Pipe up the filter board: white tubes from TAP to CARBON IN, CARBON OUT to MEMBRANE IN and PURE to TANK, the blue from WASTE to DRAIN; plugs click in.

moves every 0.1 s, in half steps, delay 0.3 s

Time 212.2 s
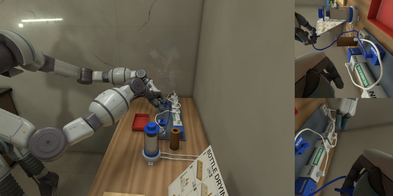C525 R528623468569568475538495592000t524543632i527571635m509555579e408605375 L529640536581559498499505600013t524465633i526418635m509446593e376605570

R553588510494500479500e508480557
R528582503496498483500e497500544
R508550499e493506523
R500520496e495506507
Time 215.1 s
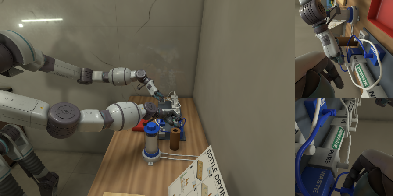C525 R551653472580552470538496593000t524543632i527571635m509555579e412594397 L529640536581559498499505600013t524465633i526418635m509446593e376605570

R511502491
R511502489
R511502489
R511500489
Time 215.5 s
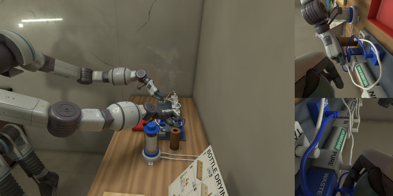C525 R551655472579553470538496592000t524543632i527571635m509555579e413593398 L529640536581559498499505600013t524465633i526418635m509446593e376605570

R509498493
hold
R498500502
R491498507
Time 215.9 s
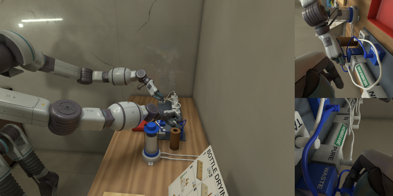C525 R553655470579553470538496593000t524543632i527571635m509555579e413592400 L529640536581559498499505600013t524465633i526418635m509446593e376605570

R487494511
R489492509
R493494505
R498496504
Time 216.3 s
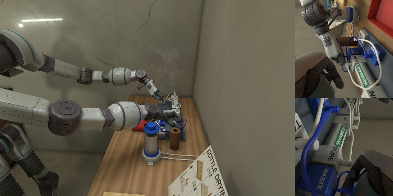C525 R553655471579553470538496593000t524543632i527571635m509555579e413592399 L529640536581559498499505600013t524465633i526418635m509446593e376605570

hold
hold
hold
R500506500
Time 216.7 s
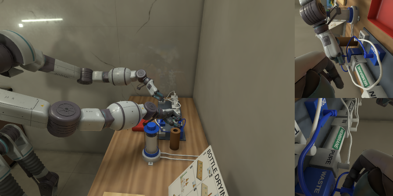C525 R551654472579553470538496593000t524543632i527571635m509555579e413592397 L529640536581559498499505600013t524465633i526418635m509446593e376605570

R500510500498500498500
R500512500
R500512502
R500510500
R500514500
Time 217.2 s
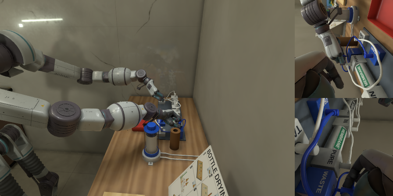C525 R551655472580552469538497593000t524543632i527571635m509555579e413593398 L529640536581559498499505600013t524465633i526418635m509446593e376605570

R502516500
R502516500
R502516500
hold
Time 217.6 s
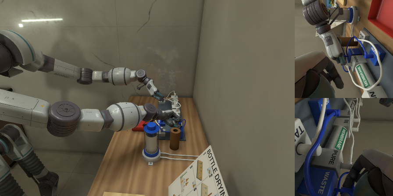C525 R551656472580552470538495593000t524543632i527571635m509555579e412593399 L529640536581559498499505600013t524465633i526418635m509446593e376605570

hold
hold
R502506500500502498500
R502500498509502495500e498512482
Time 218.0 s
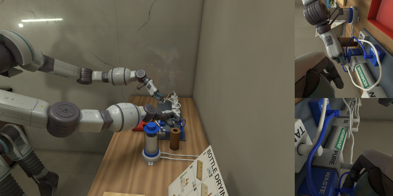C525 R551656472580553471537494593000t524543632i527571635m509555579e412594399 L529640536581559498499505600013t524465633i526418635m509446593e376605570

R500498498511502493500
R500496496511500493500e492516485
R498500498509500495500
Re498498502
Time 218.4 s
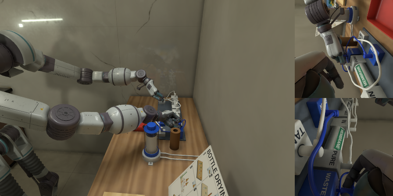C525 R551657472581553474537488592000t523543632i527571635m509555579e412596397 L529641536581559498499505600013t524465633i526418635m509446593e376605570

R498510504
R502504502
R500508502e503496506
R502508502e503496506
